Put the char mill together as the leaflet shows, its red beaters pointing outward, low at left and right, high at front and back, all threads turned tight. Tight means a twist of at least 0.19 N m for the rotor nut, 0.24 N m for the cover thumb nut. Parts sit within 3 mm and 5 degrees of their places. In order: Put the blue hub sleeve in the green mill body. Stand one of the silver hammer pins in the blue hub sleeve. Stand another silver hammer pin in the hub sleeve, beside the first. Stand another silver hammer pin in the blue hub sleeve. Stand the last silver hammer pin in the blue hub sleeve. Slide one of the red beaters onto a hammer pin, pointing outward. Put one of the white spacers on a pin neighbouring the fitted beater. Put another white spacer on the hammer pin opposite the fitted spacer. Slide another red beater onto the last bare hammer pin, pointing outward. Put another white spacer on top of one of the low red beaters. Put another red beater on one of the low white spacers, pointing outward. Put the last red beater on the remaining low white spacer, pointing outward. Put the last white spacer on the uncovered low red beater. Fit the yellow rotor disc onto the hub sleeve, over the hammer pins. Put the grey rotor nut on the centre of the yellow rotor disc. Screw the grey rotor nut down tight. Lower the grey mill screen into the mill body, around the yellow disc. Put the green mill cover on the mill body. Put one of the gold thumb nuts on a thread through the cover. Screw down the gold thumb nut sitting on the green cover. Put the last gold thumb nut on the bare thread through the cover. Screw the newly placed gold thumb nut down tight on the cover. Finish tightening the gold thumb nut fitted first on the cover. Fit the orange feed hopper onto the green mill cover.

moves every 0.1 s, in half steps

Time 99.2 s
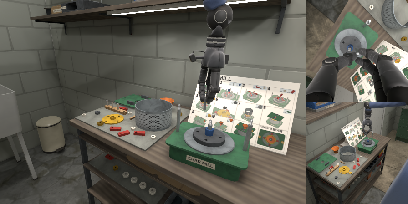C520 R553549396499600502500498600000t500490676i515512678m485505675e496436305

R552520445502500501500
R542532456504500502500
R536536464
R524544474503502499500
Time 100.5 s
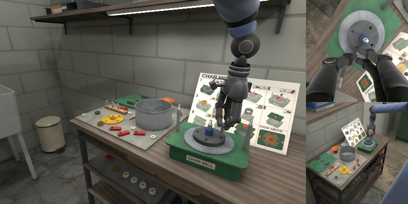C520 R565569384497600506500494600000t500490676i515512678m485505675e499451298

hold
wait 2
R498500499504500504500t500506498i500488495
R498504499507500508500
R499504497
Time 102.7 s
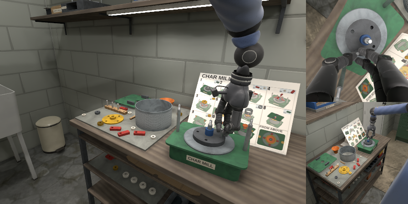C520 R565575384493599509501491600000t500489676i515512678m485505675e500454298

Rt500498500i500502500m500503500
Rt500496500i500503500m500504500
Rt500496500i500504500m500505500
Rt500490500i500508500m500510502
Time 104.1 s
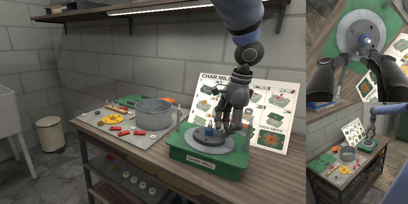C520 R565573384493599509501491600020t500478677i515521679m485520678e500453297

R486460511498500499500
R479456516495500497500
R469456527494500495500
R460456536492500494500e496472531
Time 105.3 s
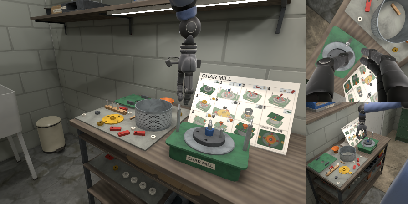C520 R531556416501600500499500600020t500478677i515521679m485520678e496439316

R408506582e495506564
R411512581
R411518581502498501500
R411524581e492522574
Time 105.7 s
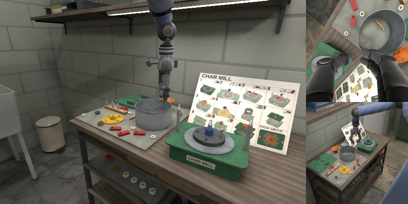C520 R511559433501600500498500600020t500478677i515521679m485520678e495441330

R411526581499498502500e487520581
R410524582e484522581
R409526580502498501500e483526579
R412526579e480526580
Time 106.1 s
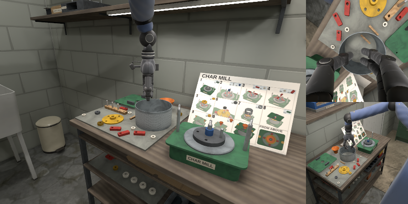C520 R492565451500600499497501600020t500478677i515521679m485520678e491444348

R412530579e476530584
R412532579e472530582
R412532579504498502500e472534578
R415532576505498503500e474538570
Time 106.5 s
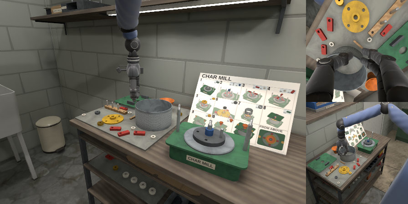C520 R473573468499600500496500600020t500478677i515521679m485520678e485450366

R421532570507498504500e476540562
R426534564507498504500e477540555
R438530556
R446526545505500503500
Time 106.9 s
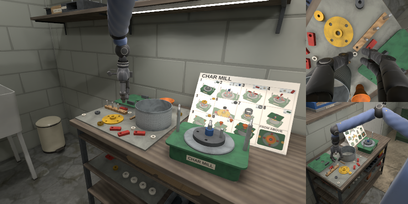C520 R458580482497600503495496600020t500478677i515521679m485520678e479457379

R458520535
R469514527
R478510518
R486506511
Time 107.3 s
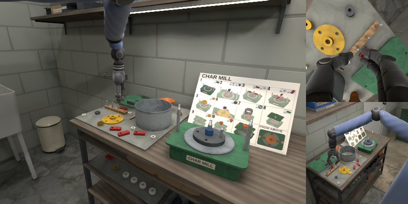C520 R451584488496600505495495600020t500478677i515521679m485520678e476461384

hold
hold
hold
hold
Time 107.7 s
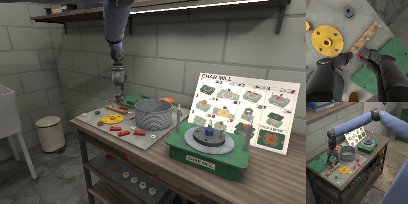C520 R450585489496600505495494600020t500478677i515521679m485520678e476462384

hold
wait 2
R496514500
R496530500e496518507
R497532501
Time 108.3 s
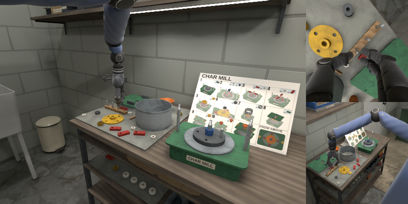C520 R450590489496600505495495600020t500478677i515521679m485520678e475463385

R497522501
R498512499
hold
hold
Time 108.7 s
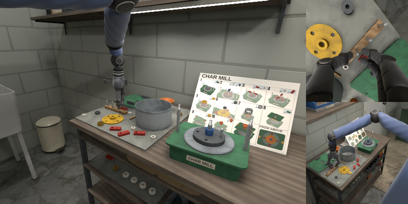C520 R450592489496600505495494600020t500478677i515521679m485520678e475465385

hold
Rt500504500i500495499m500497500
Rt500505500i500494499m500496500
Rt500505500i500494500
Rt500505500i500495500m500496500
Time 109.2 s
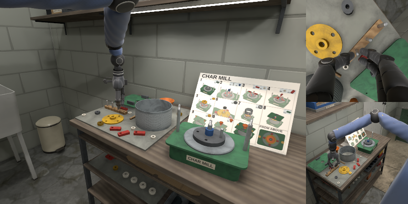C520 R450592489496600505495494600011t500483677i515516678m485517678e475465385

Rt500505500i500495500m500496500
Rt500505500i500495500m500496500
Rt500505500i500495500m500496500
Rt500499500i500500499m500496501
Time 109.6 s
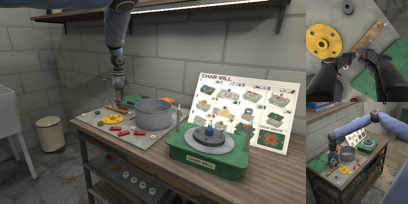C520 R450592489496600505495494600003t500487677i515512679m485513678e475465385

Ri500500499m500496500
Rt500499499m500495500
Rt500505498i500496499m500499499
Rt500509497i500494498m500498498
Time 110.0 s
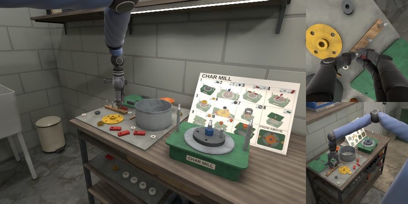C520 R450592489496600505495494600002t500486676i515512678m485508678e475465385

Rt500512496i500491497m500496497
Ri500491497
Rt500508497i500490496
R497494501i500489496
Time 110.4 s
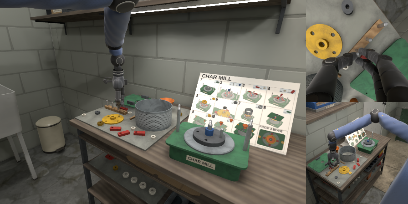C520 R450592489496600505495494600000t500490676i515513679m485505675e475465385

R497488501t500507497
R497480501
R498474499
R503466495
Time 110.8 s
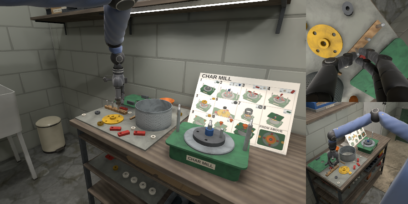C520 R450589489496600506495494600000t500490676i515513679m485505675e475463385

R510460489498500499500
R519452480496500498500
R529446474495500497500e505464485
R540442464494500495500e505456480
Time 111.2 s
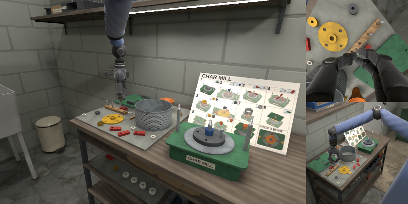C520 R455579485497600504495496600000t500490676i515513679m485505675e477457381

R551440456494500495500e509456473
R560446447495500497500e517462457
R572448440
R580458433497502501500
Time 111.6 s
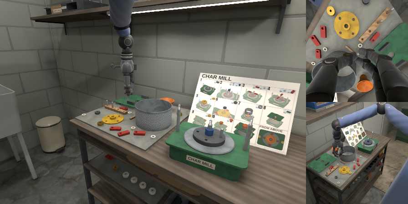C520 R469568474500600501495499600000t500490676i515513679m485505675e482447370

R585464428
R587476425498502499500e528484431
R588480426e525486432
R588486426e524494434
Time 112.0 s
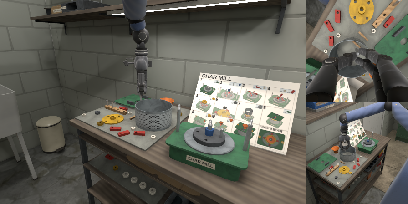C520 R489562458500600501497499600000t500490676i515513679m485505675e488443353

R590494422498502499500e523504436
R592498423e520504436
R592500423e519508440
R591502420e517508439
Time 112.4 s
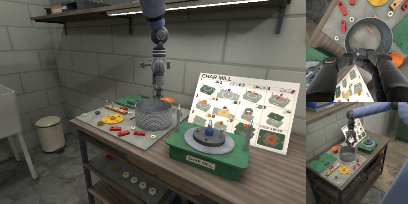C520 R509562441499600500497500600000t500490676i515513679m485505675e493443338

R591504420498502499500e514508445
R590504422e512510450
R591506425499502497500e512516454
R590508422503502499500e512516450
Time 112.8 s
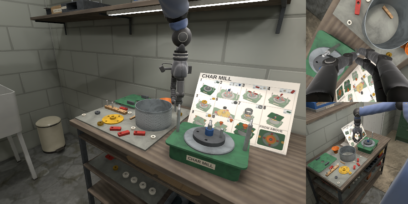C520 R530564424500600500499500600000t500490676i515513679m485505675e496444325

R590510422504502502500t500506497i500488495e511520452
R583510427505502503500e510522458
R575510435e507522468
R566508444504500500500e506520474
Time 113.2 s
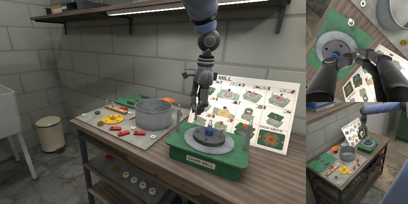C520 R549566408497600504500496600000t500490676i515512678m485505675e498447314

R554508453504500500500e504518482
R541504462
R529502472
R518502482500502500500
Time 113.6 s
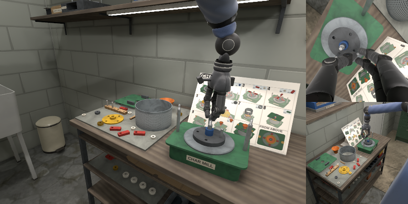C520 R559569400496600506500494600000t500490676i515512678m485505675e499449310

R509502491
R502500496501500498500
hold
hold
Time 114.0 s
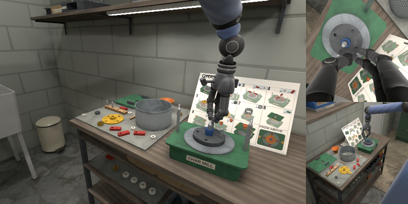C520 R561570399497600506500494600000t500490676i515512678m485505675e499450309

hold
hold
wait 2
R496498498503500504500
R496500498505500507500
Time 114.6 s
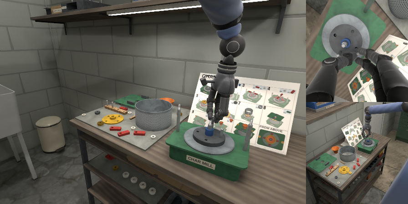C520 R561570399495600508501492600000t500490676i515512678m485505675e499451309

R496500498
R498500499
R497500501
R496502500
